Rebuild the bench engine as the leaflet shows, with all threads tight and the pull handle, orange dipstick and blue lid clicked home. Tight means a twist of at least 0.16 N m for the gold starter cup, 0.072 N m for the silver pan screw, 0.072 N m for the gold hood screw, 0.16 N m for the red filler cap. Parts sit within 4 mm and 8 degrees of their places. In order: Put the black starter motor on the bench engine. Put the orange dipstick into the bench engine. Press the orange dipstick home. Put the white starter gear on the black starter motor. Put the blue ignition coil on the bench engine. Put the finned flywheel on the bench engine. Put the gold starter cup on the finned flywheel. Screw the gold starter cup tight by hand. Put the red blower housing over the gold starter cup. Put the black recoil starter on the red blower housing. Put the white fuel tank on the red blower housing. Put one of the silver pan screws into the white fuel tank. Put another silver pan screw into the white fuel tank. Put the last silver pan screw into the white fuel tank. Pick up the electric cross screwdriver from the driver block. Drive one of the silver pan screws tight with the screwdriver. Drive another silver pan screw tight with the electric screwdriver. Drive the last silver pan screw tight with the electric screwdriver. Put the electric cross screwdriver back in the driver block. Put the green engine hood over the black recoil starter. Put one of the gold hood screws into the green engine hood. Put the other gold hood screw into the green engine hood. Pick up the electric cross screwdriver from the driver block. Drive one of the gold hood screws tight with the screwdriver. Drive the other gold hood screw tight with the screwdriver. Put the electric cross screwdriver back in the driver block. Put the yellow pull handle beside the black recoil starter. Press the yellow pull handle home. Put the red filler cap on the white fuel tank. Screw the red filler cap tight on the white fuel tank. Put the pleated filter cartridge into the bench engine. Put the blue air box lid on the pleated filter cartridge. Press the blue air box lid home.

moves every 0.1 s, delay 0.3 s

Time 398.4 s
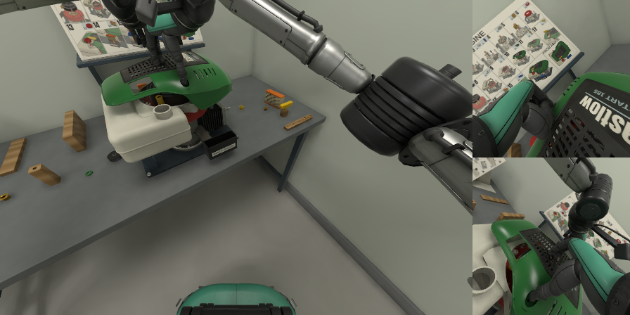C549 R455538362481595527420470552080t526489623i523585627m506584625r490543557l478541552e551528295 L438540396499597525524524406000t521456581i516447626m506457574r490460566l478461560e409509282 E500535

Rt490515504m500503500r500499502l501499502 L506502496i506528485
Rt491515504i500503500m500503500r500499503l501499503 Li506527485
Rr500499503l500499503
Rt491519505m500501500r500499503
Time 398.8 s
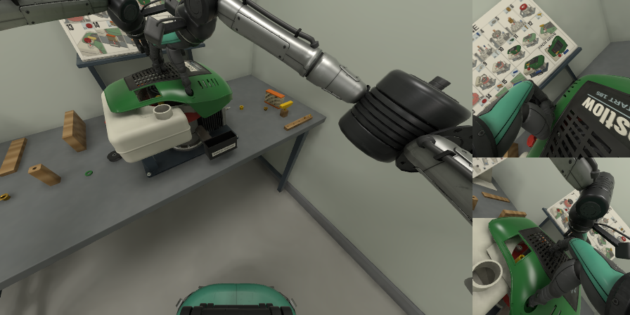C549 R455544362481595526420470552096t525483621i524593626m506593625r490543556l478542551e552532295 L438546395499597525524524406000t521456581i517452625m506457574r490460566l478461560e408511282 E500535

Rt491523506i500497500m500497500r500499501
Rt492529506i500494501m500494500r500500499l500500499
Rt492534506i500492501m500492500r500501497l500501498 Li505525486
Rt492531506i500494501m500495500
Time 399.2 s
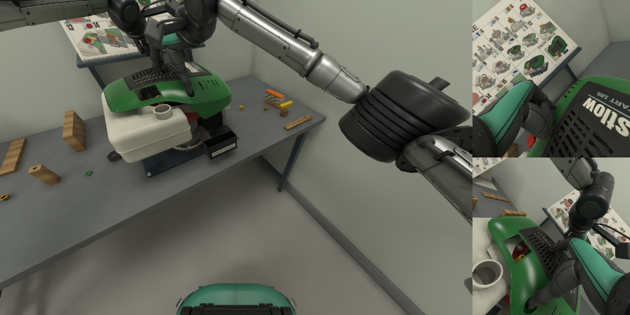C549 R455544362481595526420470552096t524481620i524596626m506596625r490541561l478540555e552532295 L438546395499597525524524406000t521456581i517453624m506457574r490460566l478461560e408511282 E500535

R498499503t491525505i500499500m500499500r499501497l501501498 L507499497
R498501504500500500500t491520505i500502500m500502501l500501498 L508501498499501500500
R498502505t491518504i500503499m500504500 L508503499498502500500
R499502504500500500500t491517504i500503499m500504500r500500501l500500501 L508503499
